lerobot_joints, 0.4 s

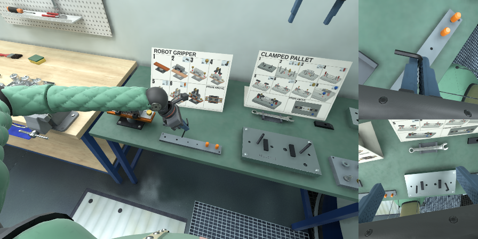R joints 98 49 -82 87 -85 105 -141, 860 -350 1328, 0 0 -100, 0 -100 0, 110. L joints 66 50 -89 126 68 -52 6, 595 50 965, 11 -53 -84, -95 -31 7, 5. Torso joints 801. Base. Head 8 49. Camera 141 11 1556, 64 10 -76, 15 -99 0
{"right_j1.pos": 98.5, "right_j2.pos": 48.7, "right_j3.pos": -81.7, "right_j4.pos": 86.8, "right_j5.pos": -85.4, "right_j6.pos": 104.7, "right_j7.pos": -140.9, "right_grip.pos": 100, "left_j1.pos": 66.1, "left_j2.pos": 50.4, "left_j3.pos": -88.6, "left_j4.pos": 126.2, "left_j5.pos": 68.2, "left_j6.pos": -52.2, "left_j7.pos": 5.7, "left_grip.pos": 4, "t1.pos": 801.3, "forward.pos": 0.0, "left.pos": 0.0, "turn_left.pos": 0.0, "pan.pos": 8.5, "tilt.pos": 49.3}

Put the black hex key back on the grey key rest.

{"right_j1.pos": 98.5, "right_j2.pos": 48.8, "right_j3.pos": -81.6, "right_j4.pos": 87.0, "right_j5.pos": -85.4, "right_j6.pos": 104.7, "right_j7.pos": -140.8, "right_grip.pos": 100, "left_j1.pos": 76.8, "left_j2.pos": 40.3, "left_j3.pos": -96.0, "left_j4.pos": 117.9, "left_j5.pos": 76.4, "left_j6.pos": -78.3, "left_j7.pos": -1.0, "left_grip.pos": 0, "t1.pos": 801.2, "forward.pos": 0.0, "left.pos": 0.0, "turn_left.pos": 0.0, "pan.pos": 8.5, "tilt.pos": 49.2}
